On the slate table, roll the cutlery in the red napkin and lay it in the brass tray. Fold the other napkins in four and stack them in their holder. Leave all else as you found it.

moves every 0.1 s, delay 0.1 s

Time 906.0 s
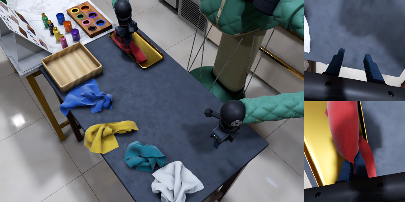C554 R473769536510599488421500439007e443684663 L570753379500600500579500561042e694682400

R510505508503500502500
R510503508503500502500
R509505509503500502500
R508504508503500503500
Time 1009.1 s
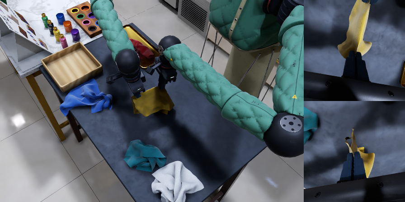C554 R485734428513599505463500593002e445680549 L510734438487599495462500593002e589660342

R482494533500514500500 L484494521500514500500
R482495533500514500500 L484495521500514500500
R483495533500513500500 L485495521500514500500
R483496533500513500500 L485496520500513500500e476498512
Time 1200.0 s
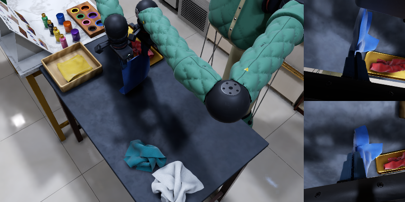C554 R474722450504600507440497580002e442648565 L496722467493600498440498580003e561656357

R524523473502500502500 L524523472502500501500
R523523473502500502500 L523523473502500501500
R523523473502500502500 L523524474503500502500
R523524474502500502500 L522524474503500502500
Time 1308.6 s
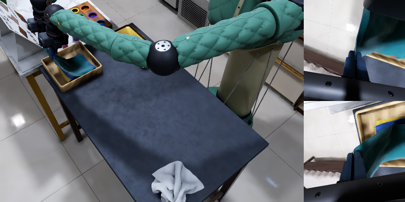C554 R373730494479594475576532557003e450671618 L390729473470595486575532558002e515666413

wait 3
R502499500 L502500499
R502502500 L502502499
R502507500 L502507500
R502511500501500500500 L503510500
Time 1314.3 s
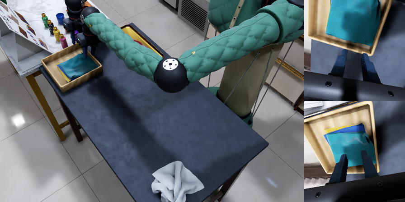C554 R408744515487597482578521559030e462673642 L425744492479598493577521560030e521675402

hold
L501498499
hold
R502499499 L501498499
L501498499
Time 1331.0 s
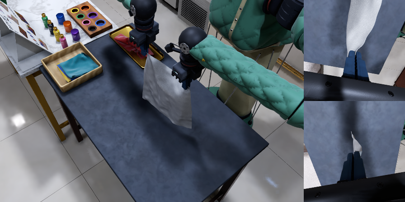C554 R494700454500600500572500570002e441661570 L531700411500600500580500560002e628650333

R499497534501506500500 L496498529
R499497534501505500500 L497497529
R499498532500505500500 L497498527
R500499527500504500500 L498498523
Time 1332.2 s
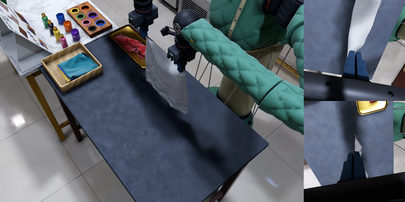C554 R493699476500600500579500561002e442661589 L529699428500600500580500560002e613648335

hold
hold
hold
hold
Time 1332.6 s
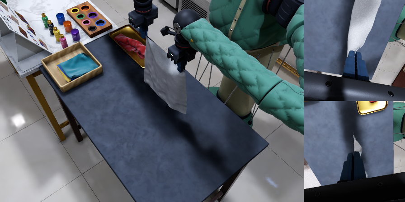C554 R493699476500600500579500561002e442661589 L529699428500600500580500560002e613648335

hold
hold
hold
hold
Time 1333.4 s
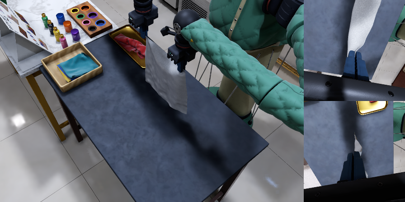C554 R493699476500600500579500561002e442661589 L529699428500600500580500560002e613648335

hold
hold
hold
hold
hold
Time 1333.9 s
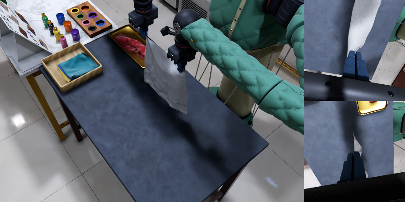C554 R493699476500600500579500561002e442661589 L529699428500600500580500560002e613648335

hold
hold
hold
R499499500 L499500501
R496500500 L498502500
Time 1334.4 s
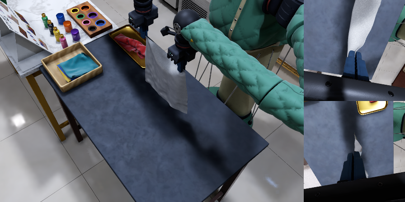C554 R493699475500600500579500561002e442661589 L529700428500600500580500560002e613648335

R493501499 L495504497
R490502498 L492506495499499501500
R488503496 L489509494
R486505495499500501500e500502500 L487510493e493506501
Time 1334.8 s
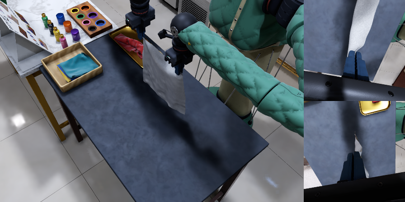C554 R489701474500600500579500561002e442662589 L525703426499600500579501561002e612650335

R485505494 L487510492e494504501
R485505494 L487510491499500501500
R484507493499501501500 L486511490
R483508491499501502500 L484511489499500501500
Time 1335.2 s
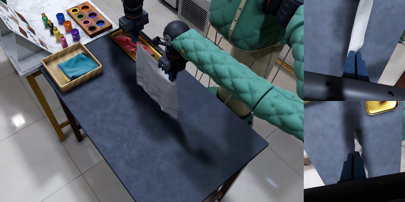C554 R482704471499600499579501561002e442663590 L519708422499600499579501561002e611652335

R481510488499500502500 L481511488499500502500
R480511487499500502500 L480512487498500502500
R480513486498500502500 L480513486498500502500
R480513486498500502500 L480512487498500502500
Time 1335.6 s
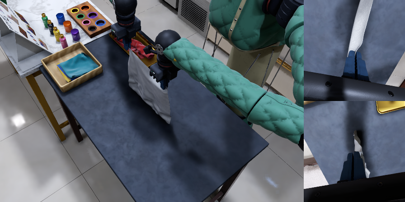C554 R474709465497600498579504561002e442665587 L511714416497600497579504561002e608655336

R480513487498500502500 L481511487e492506501
R481513487498500502500e499508494 L481512487499500502500e490505502
R481514487498500502500 L480513486498500503500
R481513487498500503500 L481514486
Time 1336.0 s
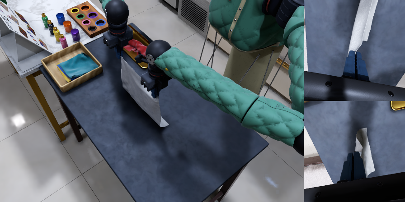C554 R465715459495600496579507561002e442668585 L502719410494600496579507560002e606657336

R481515486 L481515486498500502500
R481515486498500502500 L481514486498500502500
R481515486498500502500 L482514487498500503500
R482515487498500503500 L482515487
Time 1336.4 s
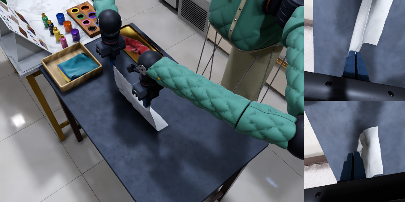C554 R457722453492599493579510561002e442672581 L494726404492599493579511560002e603660337

R482515487498500503500 L482516487498500502500
R483516488498501503500 L483515487498500503500e488508504
R484516488 L484516488498500503500e488507504
R485515489498500502500 L485516488498500503500
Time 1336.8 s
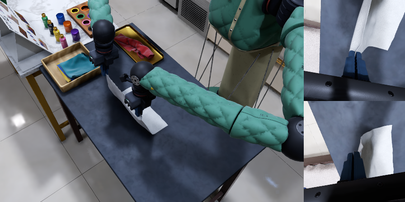C554 R449730447489599492579514560002e442675577 L486733398488599491579514560002e600663338

R485516489498500503500 L486516490498500503500
R485516489497500503500 L485515490498499503500
R488515491498500503500e501508489 L487515491498499502500
R489513493498500502500e501507490 L489513492498500502500
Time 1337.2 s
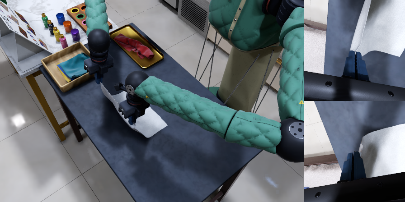C554 R443737442485598489578518560002e442678575 L480741393485598489578518560002e598666339

R492509495498500502500 L493509495
R496505498 L496504497499500501500
R499501500 L498501499499500501500
L500499501
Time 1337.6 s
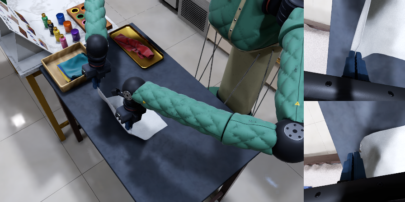C554 R440740440484598487578521559002e443679574 L477744391484598487578521559002e597668339

hold
hold
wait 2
R501501501 L501501501
R502504501500500501500 L502504501
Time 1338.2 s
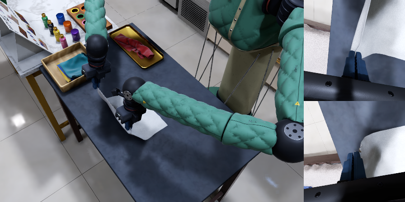C554 R440740440484598487578521559002e443679574 L478744391484598487578521559002e597668339

R504510502499500502500 L504510501499500501500
R506514503498500502500 L507515503498500502500
R510517506498500502500 L511516506498500503500
R514514510498500503500 L514513509498500503500
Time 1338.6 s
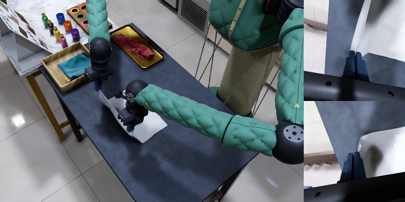C554 R443746441481597486577524559002e443683575 L480750392481597485578524559002e599671339

R519511513497500503500 L517510511498500503500e505507499
R521509515497500503500 L519508512497500503500e505506499
R521508515498500503500 L519507513497500503500e503506500
R520509515499500502500 L518508513
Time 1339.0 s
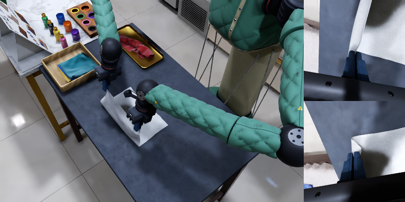C554 R451751446477596482576529558002e444686581 L487754396477596482576529558002e603673338

R520511515499500502500e502507507 L517509513499500502500
R519512515498500502500e502506508 L517510512498499502500
R518511514498500502500 L517510513498499502500
R518512515499500502500 L517510513498500502500
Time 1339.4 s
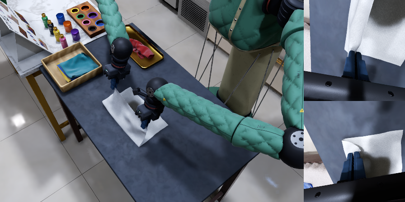C554 R459756452474595480575533557002e445688585 L494759402474595480575533558002e605676337

R518513514499500502500 L516510513
R518514514498500502500 L516510513498500502500
R518514514498500502500 L516511513498500502500
R517514514498500502500 L517511514498500503500
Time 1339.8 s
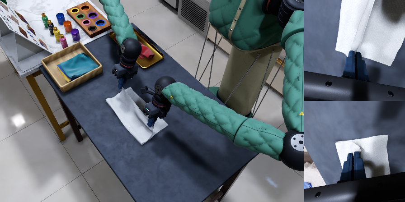C554 R466762458472593478574536557002e447693590 L501764407471593478574536556002e607680337

R516515513498500503500e507520508 L516511513498500503500e500508501
R517516513498500503500e510528511 L516512513498500502500
R515515512498500503500e514535512 L514511511498500502500
R512512510498500502500e514533511 L512510510498500502500
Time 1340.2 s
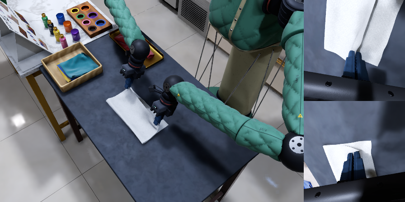C554 R473769463468592476573540556002e451704595 L507769412468592476573540555002e608683338

R508510507e510523507 L509507507
R505506505499500501500 L505504504499500501500
L503501502
hold
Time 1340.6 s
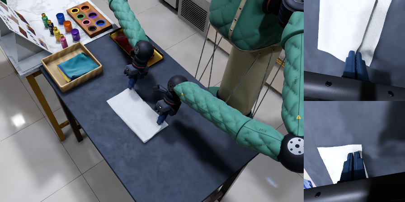C554 R475772465467591474572542555002e454710598 L510772413467591474572542555002e609685338

hold
hold
hold
hold
L501499500
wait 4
R501499501500500501510 L502499501500500500510
R501498501500500501519 L503498501500500500519
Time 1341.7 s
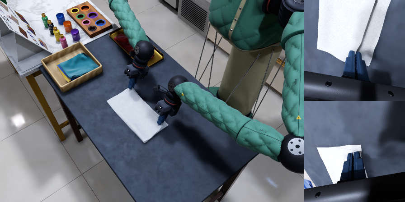C554 R475772465467591474572542555002e454710597 L510772413467591474572542555002e609685338

R502496501 L505496501
R503492502500500500508 L506492502500500500522
R504485503 L506485504
R504477502500500500504 L506479505500499500504
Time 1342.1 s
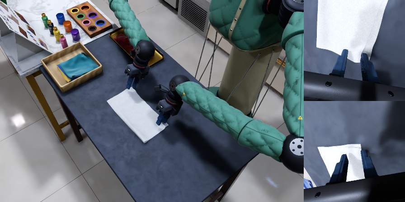C554 R476770465466591474572542555028e453709598 L512770414467591475572542555028e611684337

R503473498502497499500e493486491 L506476505502496500500
R502473492504493499500e490481485 L506477504504493500500
R500478485507489499500 L504482502507489499500
R499484480508486499500 L503487501508485499500
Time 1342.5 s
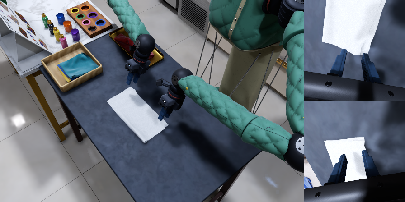C554 R477760463469592476568539561032e450702593 L514761415468592476568540562032e613681337

R499487478509485498500 L503491501509483498500
R499489479508484498503 L503492502509483498503
R501491479507484498500 L502494502508484498500
R501492480507484498500 L502495501507484498500e498500500
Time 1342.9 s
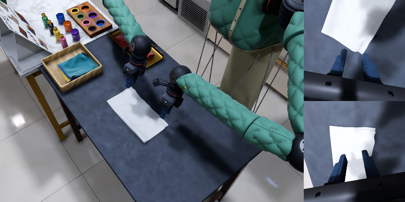C554 R476756454476595481553529580035e447697581 L515758415476595482552529581032e614683336

R501493479507484498500 L502495501507483498500
R502494478507484498500e496487468 L502495501507483498500
R503495478507484498500e498491468 L502497501507483498500
R504495477506483498500e499492469 L501497501506482498500
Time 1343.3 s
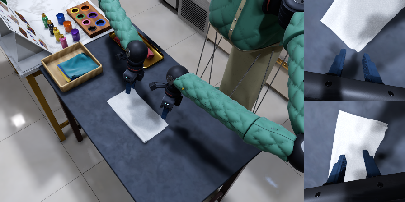C554 R477754444483598487534518592035e445692569 L516756415483598486531518593035e615683336

R505498477505483498500 L501498501505482498500
R506498477505483499500 L500498501505483499500
R508499476505482499500 L501499501505483499500
R509500475505482499500 L501500500505483499500
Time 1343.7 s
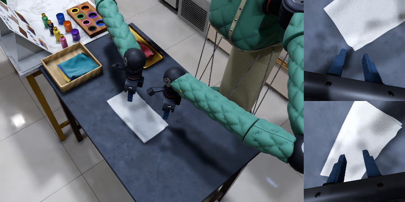C554 R479753434488599491509510599035e445689556 L516756415488599491506510599035e615685337

R509502474505482498500 L501500500505483498500
R510502473504483498503 L501501500505483498503
R511503472504483498500 L500502501504483498500
R512503472504482499500 L500502500504483498500e499505501
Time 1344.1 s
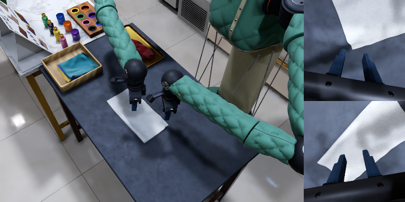C554 R482755422493600496484503599035e448688542 L516757414492600496481503598038e616688337

R512505471503482499500 L500502500504483498500
R513506471503482498503 L500503500503483499500
R514508470503482498500 L499505500503483499500
R515508470503482498500 L499506499503483499500
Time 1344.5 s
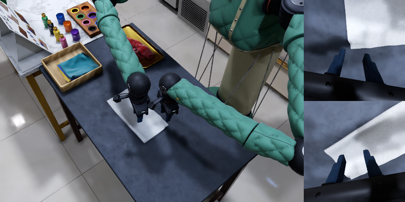C554 R487757409496600500458498591038e452689527 L516759414495600499457499590038e617690337

R514508473502484499500 L499505500503485498500
R513507478502487499500 L499504500502487499500
R510505484501490499500 L499503501502490499500
R506503491500494500500 L500502501501494500500
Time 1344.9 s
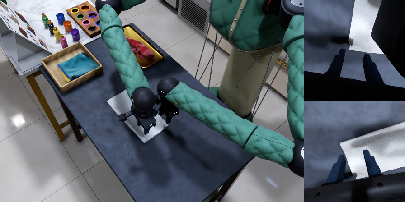C554 R493761397497600504439496579038e458690515 L515762413497600503439496579038e618692338

R502500497500497500500 L500500502500498500500
R501499500 Le497498500
L500498501
hold
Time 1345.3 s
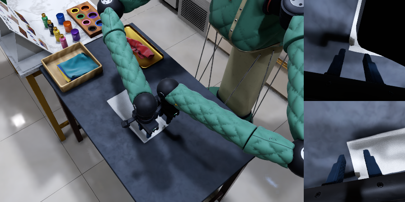C554 R494762396498600504436496577038e458690514 L515762413497600503436496577038e617691338

R500499501
R500500500 L500501501
R499503500499500500503 L500504500500500500503
R499509500 L499509498
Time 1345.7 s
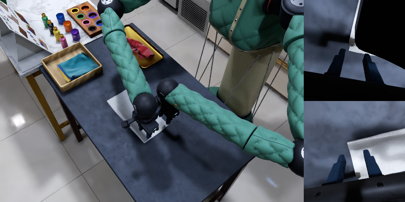C554 R494764395498600503436496577041e459690513 L515764412497600503436496577041e617692338

R498514499 L497513497499500500504
R498518498 L497518497
R498519498 L498520497
R500516500 L499517499
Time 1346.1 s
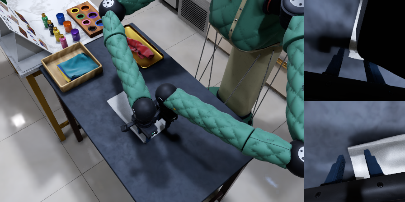C554 R493771394498600503436496577041e460694513 L514771411498600503436496577042e617695339

R501510501 L500510501500500500500
R500507501 L500507501
R500506501 L500506501
R501506501 L500506501
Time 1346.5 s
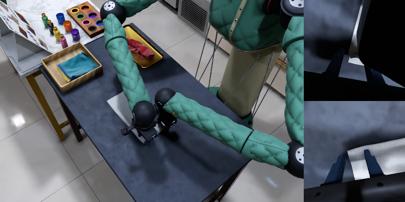C554 R493775394498600503436496577041e461696513 L513775411498600503436496577042e617697340

R501504502 L501504501
R501502502 L501502502
R500501501 L500501502
hold
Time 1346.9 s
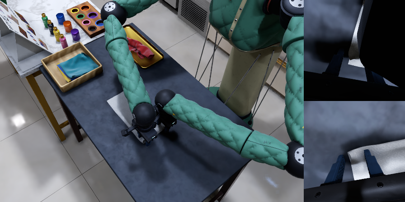C554 R493777394498600503436496577041e461697513 L514777411498600503436497577042e617698340

R500501502500500500497 L500501502500500500495
hold
R499501503501500501492 L499501503501500500491
R498501504 L499501504
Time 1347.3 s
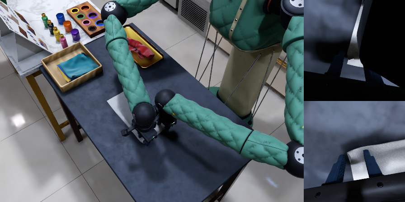C554 R493777394498600503436496577034e461697513 L513777411498600503436496577034e617698340

R498501504501500501496 L499501504500500500494
R497501505 L498501505
R497501505501500501494 L498501504501500501497
R497501505 L499501504
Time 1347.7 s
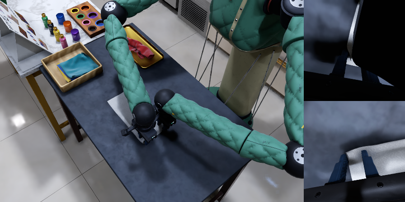C554 R492777395497600503436496577026e461697513 L513777412497600504436495577025e616699340

R498501504501500501497 L499501503500500500495
R498501504 L499501504500500500500
R498501504501500501497 L498501504501500501500
hold
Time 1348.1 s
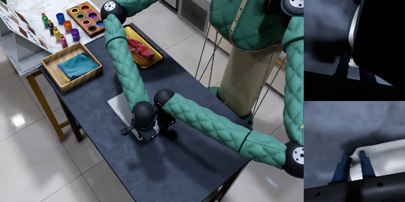C554 R492777395497600504436495577021e460697513 L512777412496600504436494577021e616699340

R498501504 L499501503
hold
hold
R499501503
hold
